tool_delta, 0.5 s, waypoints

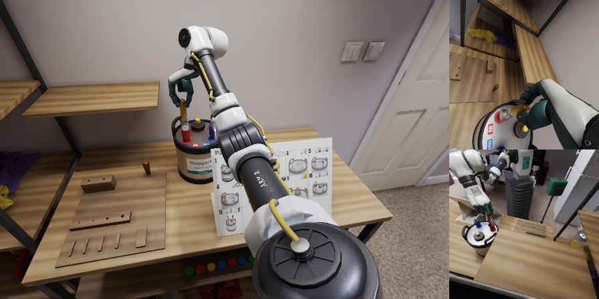R -134 348 675, 0 100 0, -93 0 37, 14, tips 14 33 124, 24 61 126, 6 62 125, -10 40 62, -21 39 56. Base. Head -56 38. Camera 699, 1 63 78, 100 -2 0

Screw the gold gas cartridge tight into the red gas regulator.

R501501500500500618486t502509498i499493498m500495498r500501496l500500497 B500500500
